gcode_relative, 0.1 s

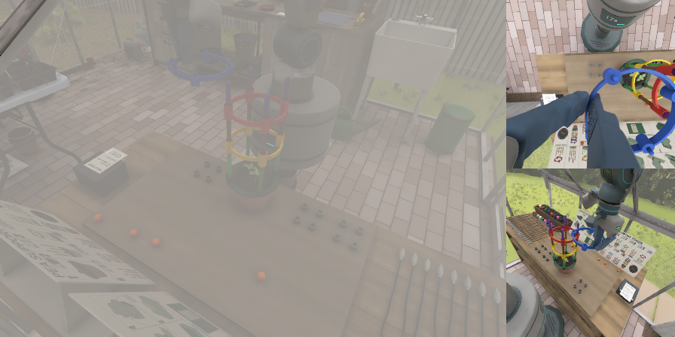R 433 -73 1237, 1 1 -100, 11 99 1, 5. Base. Camera 885 570 1533, -57 -49 -66, -68 73 4

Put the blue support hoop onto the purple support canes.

G91 G1 X-12.4 Y10.1 Z8.9 A0.0 B0.0 C2.7 S0.0
